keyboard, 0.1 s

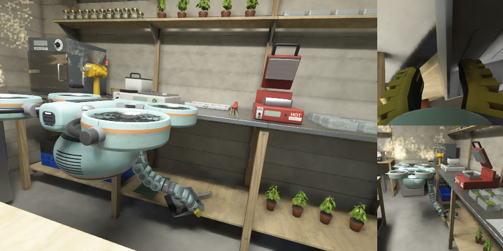R 120 787 1090, 49 77 40, -48 -15 87, 46. Camera 1008, 2 20 98, 100 -8 0

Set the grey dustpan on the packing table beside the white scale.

> d1 x2
